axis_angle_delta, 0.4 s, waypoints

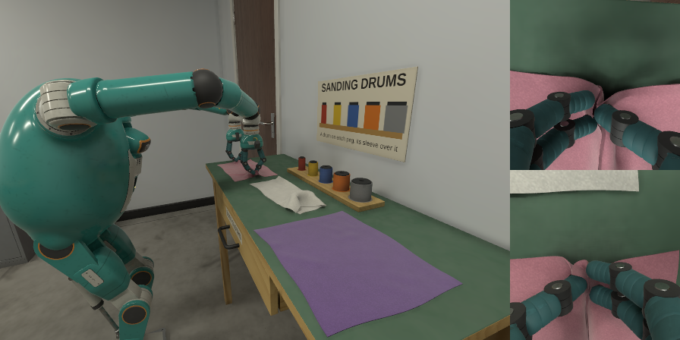R 562 -84 890, -1 0 -100, -100 -1 1, 0, tips 0 -15 144, 12 1 145, -12 2 145. L 563 160 887, -1 1 -100, 100 0 -1, 0, tips 0 8 142, 12 -8 145, -12 -5 145. Base. Camera 276 -953 1160, 31 91 -28, 94 -33 -5

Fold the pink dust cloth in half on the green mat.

right position: 0.4 0.0 1.9; rotation: -0.28 0.80 -0.53 0.1; thumb: 0.0 1.5 -0.7; index: 0.0 -1.1 -0.6; middle: 0.0 -1.0 -0.5
left position: 0.4 0.0 1.9; rotation: 0.22 0.56 0.80 0.1; thumb: 0.0 -1.3 -0.5; index: 0.0 1.0 -0.4; middle: 0.0 1.3 -0.5
base: 0.0 0.0 0.0
